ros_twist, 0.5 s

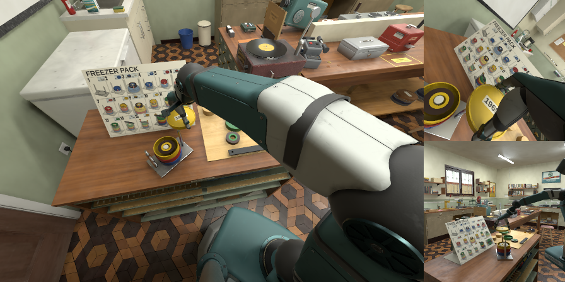R 285 508 1007, 0 0 -100, 43 90 0, 96, tips 15 -14 122, 21 106 124, 4 105 126. Base. Head 30 56. Camera 2 208 1421, 49 28 -83, 49 -87 0

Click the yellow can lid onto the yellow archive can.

twist: {linear: {x: -0.172, y: 0.036, z: 0.004}, angular: {x: 0.01, y: 0.00, z: 0.32}}
gripper: {position: 0.089}
thumb: {thumb_x: 0.000, thumb_y: 0.000, thumb_z: 0.000}
index: {index_x: 0.000, index_y: 0.000, index_z: 0.000}
middle: {middle_x: 0.000, middle_y: 0.000, middle_z: 0.000}
cmd_vel: {linear: {x: 0.000, y: 0.000}, angular: {z: 0.000}}
head: {pan: 0.00, tilt: 0.00}
